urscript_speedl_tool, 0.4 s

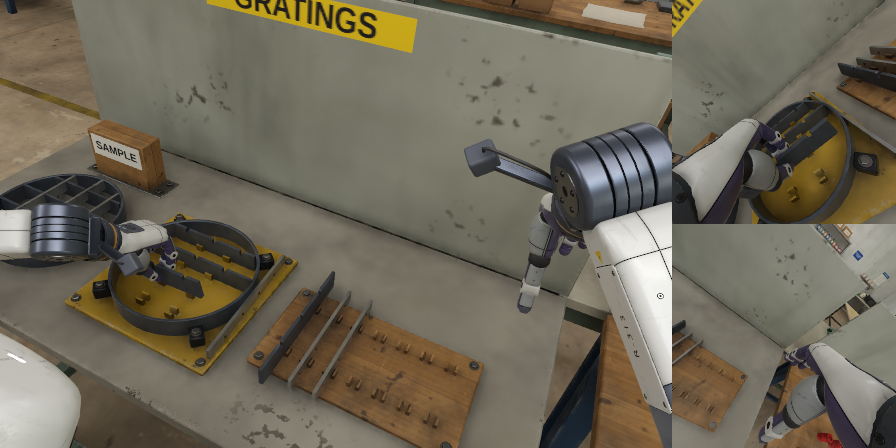R 262 398 428, 0 100 0, 45 0 89, 96, tips 15 -12 123, 21 106 124, 4 106 125, -13 107 122, -28 104 102. L -265 642 632, 6 99 13, -49 15 -86, 1, tips 16 -41 123, 23 -57 125, 7 -56 124, -10 -43 56, -22 -42 51. Camera 734, 4 63 78, 100 -7 0

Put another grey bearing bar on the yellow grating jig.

speedl(in_tool([0.000, 0.000, 0.000, 0.00, 0.00, 0.00]), a=5) # right
rq_move(0) # right
set_thumb([0.000, 0.000, 0.000]) # right
set_index([0.000, 0.000, 0.000]) # right
set_middle([0.000, 0.000, 0.000]) # right
set_ring([0.000, 0.000, 0.000]) # right
set_little([0.000, 0.000, 0.000]) # right
speedl(in_tool([-0.010, 0.009, 0.033, 0.00, 0.00, -0.07]), a=5) # left
rq_move(255) # left
set_thumb([0.000, 0.000, 0.000]) # left
set_index([0.000, 0.000, 0.000]) # left
set_middle([0.000, 0.000, 0.000]) # left
set_ring([0.000, 0.000, 0.000]) # left
set_little([0.000, 0.000, 0.000]) # left
